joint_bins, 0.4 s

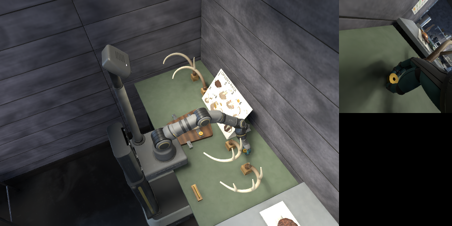R joints 4 66 -2 67 -45 54 116, 570 -152 14, 0 0 -100, -2 -100 0, 22, tips 13 22 104, 21 57 105, 5 58 105. Torso joints 590. Base. Camera -72 -711 1460, 17 59 -79, 92 -39 -9

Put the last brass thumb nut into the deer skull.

129 98 130 142 133 140 115 24 128 128 128 128 128 128 128 128 128 128 128 128 128
